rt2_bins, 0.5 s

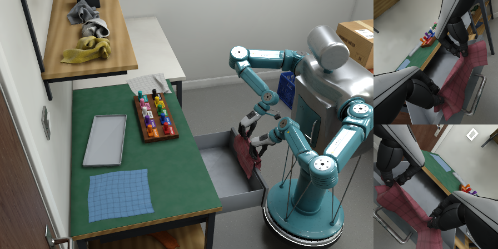R 420 -66 828, 2 1 -100, 100 7 2, 0, tips 15 39 126, 20 53 126, 3 48 126. L 422 70 822, 1 -1 -100, -92 39 -2, 0, tips 15 -37 125, 21 -51 126, 4 -50 127. Base. Camera 1033 1126 1901, -20 -77 -61, -97 25 1

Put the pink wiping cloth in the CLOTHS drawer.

0 127 128 118 129 116 130 254 128 128 128 128 128 128 128 128 128 129 128 120 124 115 132 255 128 128 128 128 128 128 128 128 128 128 128 128
